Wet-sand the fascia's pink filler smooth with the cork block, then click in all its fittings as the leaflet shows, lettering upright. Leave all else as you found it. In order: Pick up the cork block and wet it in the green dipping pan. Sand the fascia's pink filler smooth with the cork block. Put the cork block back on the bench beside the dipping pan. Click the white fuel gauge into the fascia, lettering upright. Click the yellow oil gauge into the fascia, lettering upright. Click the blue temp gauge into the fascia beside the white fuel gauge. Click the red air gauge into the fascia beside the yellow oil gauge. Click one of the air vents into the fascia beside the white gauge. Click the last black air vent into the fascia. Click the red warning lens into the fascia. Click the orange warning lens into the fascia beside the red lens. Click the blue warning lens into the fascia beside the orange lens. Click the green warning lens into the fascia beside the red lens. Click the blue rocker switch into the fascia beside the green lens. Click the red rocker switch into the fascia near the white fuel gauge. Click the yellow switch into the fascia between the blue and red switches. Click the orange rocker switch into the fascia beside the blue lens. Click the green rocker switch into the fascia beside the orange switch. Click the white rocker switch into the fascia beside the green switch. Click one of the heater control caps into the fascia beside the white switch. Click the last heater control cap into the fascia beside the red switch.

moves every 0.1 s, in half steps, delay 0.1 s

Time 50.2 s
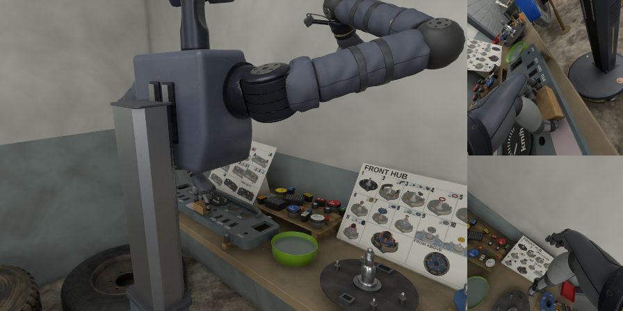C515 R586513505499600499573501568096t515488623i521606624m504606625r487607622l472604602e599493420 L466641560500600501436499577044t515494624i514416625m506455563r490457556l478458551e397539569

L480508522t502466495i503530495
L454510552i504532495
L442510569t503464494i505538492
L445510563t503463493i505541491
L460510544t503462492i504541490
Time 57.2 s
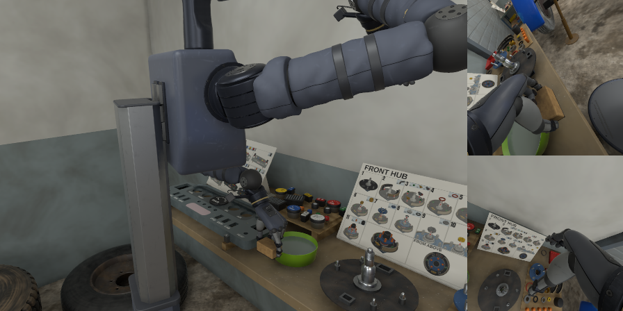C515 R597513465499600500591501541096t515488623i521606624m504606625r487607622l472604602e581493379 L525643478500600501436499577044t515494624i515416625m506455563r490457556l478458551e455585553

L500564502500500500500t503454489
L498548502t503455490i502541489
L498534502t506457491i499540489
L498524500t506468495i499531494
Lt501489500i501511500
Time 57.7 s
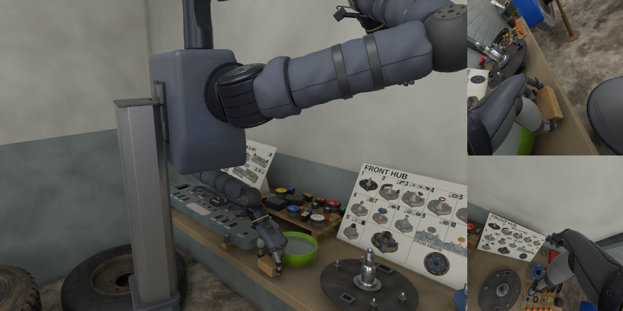C515 R597513465499600499591501541096t515488623i521606624m504606625r487607622l472604602e581493379 L525655478500600501436499577043t514494624i519416626m506455563r490457556l478458551e455586550

L500502500t499500500i502499500
Lt499501500i502498500
Lt499502500i502497500
Lt499503499i501497500
Lt501508500i498491500m500501505r500500503l500502504
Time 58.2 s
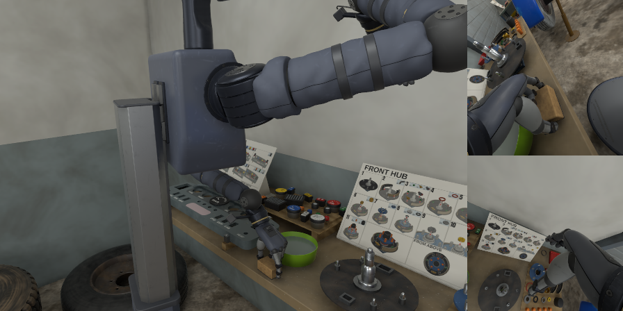C515 R597513465499600500591501541096t515488623i521606624m504606625r487607622l472604602e581493379 L525656478500600501436499577049t513497624i521412626m506455563r490457556l478458551e455586550

Lt502505500i496493500m500500506r500501503l500501503
Li495497499m500500506r500502507l501502505
Lt501499500m500500506r500501503
Lm500501505r500500502l500500502
Li499500500r500500502l500500502
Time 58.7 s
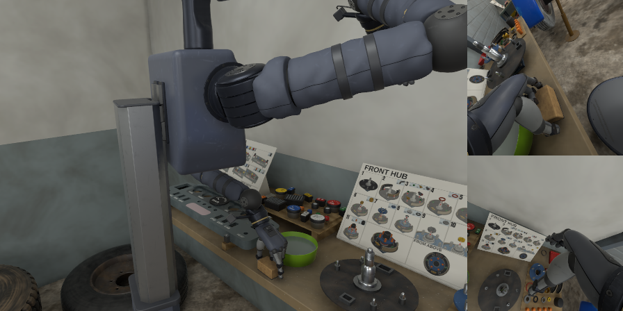C515 R597513465499600500591501541096t515488623i521606624m504606625r487607622l472604602e581493379 L525656478500600501436499577056t515502624i516406625m506456572r490459561l479461556e455586550

Lt500499500
Lm500500501
Lr500500502l500500502
L500496500
L500478500r500500502
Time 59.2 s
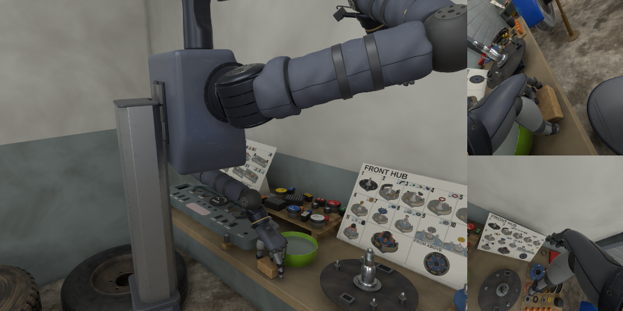C515 R597513465499600500591501541096t515488623i521606624m504606625r487607622l472604602e581493379 L525655478500600501436499577055t515501624i515406625m506456574r490459565l478461559e455586550

L500454500r500501501l501500501
L500430500
L500414500
L500408502500498500500
L504414506500494500500t500495500i499505500
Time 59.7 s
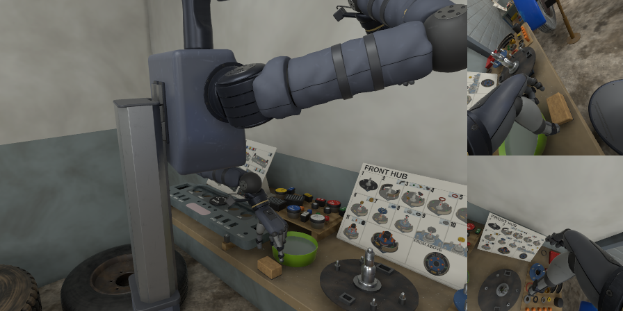C515 R597513465499600500591501541096t515488623i521606624m504606625r487607622l472604602e581493379 L525636478500600501436500577054t515501624i515406625m506456574r490460566l479461560e455584554

L522438526500474500500t500494500
L544464546500452500500t500494500i500505500
L553484558500442500500t500495500i500504500
L555496560500438500500t501485500i501515500m500500498r500499498l500500498
L557502561500436500500t500495500i500505500m500500499r499500500l500500499
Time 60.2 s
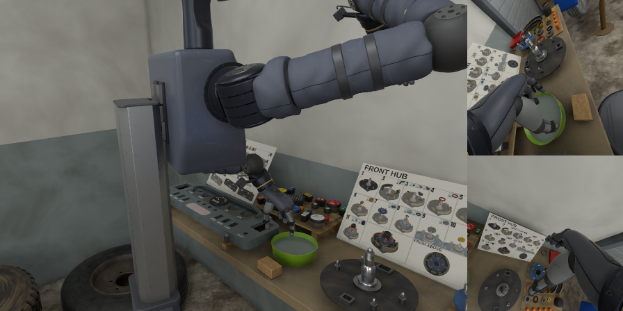C515 R597513465499600500591501541096t515488623i521606624m504606625r487607622l472604602e581493379 L536627490500600500410500544039t515490624i515416625m506456574r490460565l479461559e452586550

L557500561502436500500t500503500i500497500m500500501r500500501l500500501
L558500563502436500500m500500501l500500501
L557502561502436498500
L557502561502436498500
L557500561502436500500
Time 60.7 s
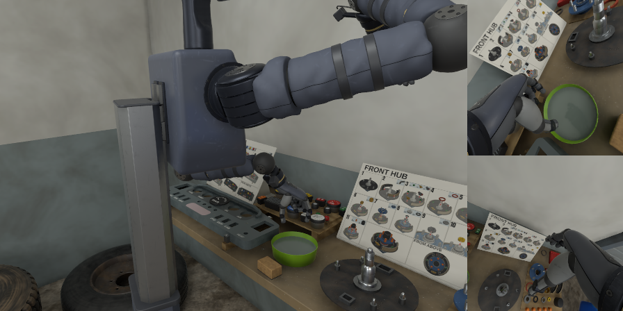C515 R597513465499600499591501541096t515488623i521606624m504606625r487607622l472604602e581493379 L552627507500600500401500485043t515493624i515413625m506456574r490460566l479461560e455592537

L559500561500436500500e552516449
L559502561500436500500e564508471
L559502561502436500500e576496500
L557500561502438500500e584486519
L553502558502444500500e580480523
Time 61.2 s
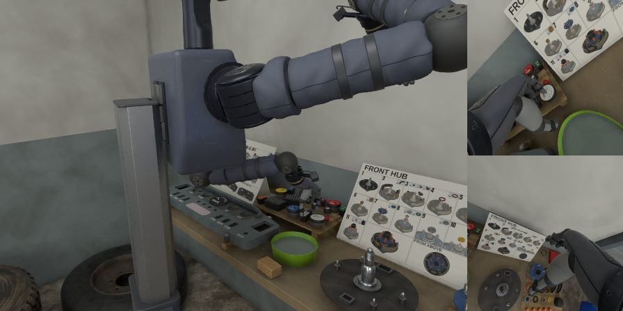C515 R597513465499600500591501541096t515488623i521606624m504606625r487607622l472604602e581493379 L568627523500600500427500432043t515493624i515413625m506456574r490460566l479461560e473593532

L544508548502452500500e570480518
L526516528500470500500e541488509
L509520509500488500500e512498501
L500514500
hold
